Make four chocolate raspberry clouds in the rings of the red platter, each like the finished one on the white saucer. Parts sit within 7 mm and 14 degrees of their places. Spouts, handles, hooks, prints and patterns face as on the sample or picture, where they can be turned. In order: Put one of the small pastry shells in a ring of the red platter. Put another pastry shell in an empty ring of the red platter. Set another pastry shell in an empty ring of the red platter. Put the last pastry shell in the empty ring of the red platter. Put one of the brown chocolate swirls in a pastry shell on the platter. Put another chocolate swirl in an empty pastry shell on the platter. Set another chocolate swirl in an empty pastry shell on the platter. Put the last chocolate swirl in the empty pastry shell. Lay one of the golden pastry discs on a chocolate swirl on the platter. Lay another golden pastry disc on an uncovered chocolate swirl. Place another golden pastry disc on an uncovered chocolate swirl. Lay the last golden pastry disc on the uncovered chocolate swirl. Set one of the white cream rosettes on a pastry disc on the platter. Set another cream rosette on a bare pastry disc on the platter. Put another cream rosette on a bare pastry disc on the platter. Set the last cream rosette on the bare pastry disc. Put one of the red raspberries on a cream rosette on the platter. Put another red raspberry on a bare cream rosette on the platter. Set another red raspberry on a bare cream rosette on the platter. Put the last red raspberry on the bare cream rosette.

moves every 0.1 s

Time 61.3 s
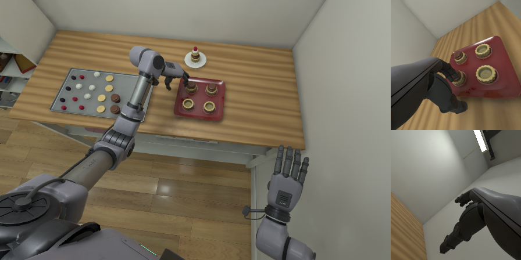C569 R569630272544544578494414551096t515488623i526605624m505606625r484606622l460602603e547641141 L477661369500600500407500464062t515492625i524415625m505415625r489460566l473462559e435634289

L441500494
L442500494
L443500494
L442500494
L443500494500499500500
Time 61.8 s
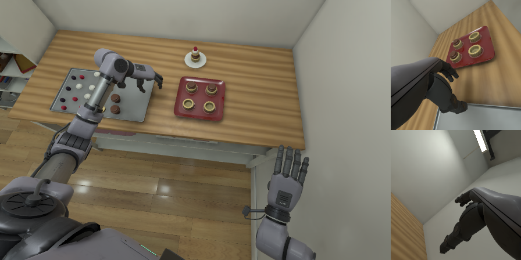C569 R569630272544544578494414551096t515488623i526605624m505606625r484606622l460602603e547641141 L447661366500600500407500464062t515492625i524415625m505415625r489460566l473462559e402628285

L442500494
L443500494
L442500494
L442500494
L444501494499499500500
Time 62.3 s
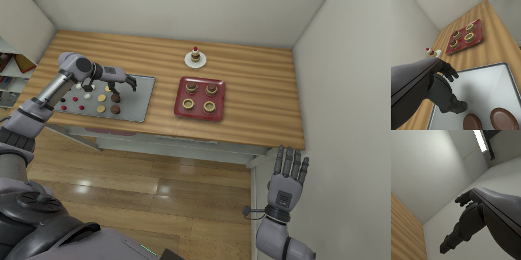C569 R569630272544544578494414551096t515488623i526605624m505606625r484606622l460602603e547641141 L417661363500600500407500464062t515492625i524415625m505415625r489460566l473462559e374606279

L449502494
L462505496
L477508497
L490507498
L497503499
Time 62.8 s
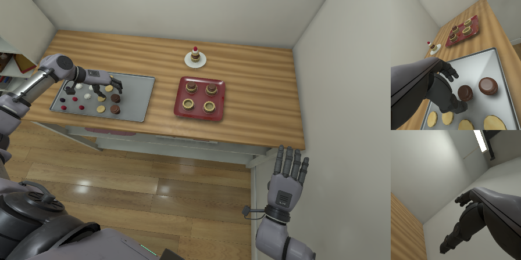C569 R569630272545544578494414551096t515488623i526605624m505606625r484606622l460602603e547641141 L402664362500600500407500463062t515492625i524415625m505415625r489460566l473462559e368594278

hold
hold
L501508499t500497500i500504500m500503500
L501516498501500501500t500495500i499506500m500505500
L501520498
L500518499t500496500i500505500m500505500
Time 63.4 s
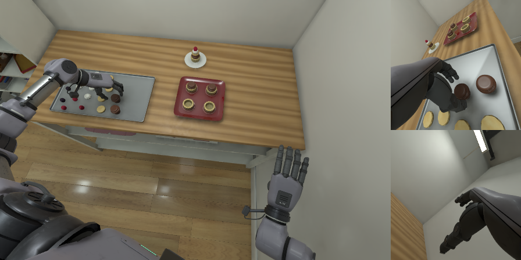C569 R569630272545544578494414551096t515488623i526605624m505606625r484606622l460602603e546641141 L402669361499600500407499463053t515488625i523420625m505419625r489460566l473462559e369599277

L500513500t500496500i500505500m500505500
L500507501t500496500i500505500m500505500
Lt500496500i500504500m500504500
L499501500t500496500i500504500m500504500
Lt500496500i500504500m500504500
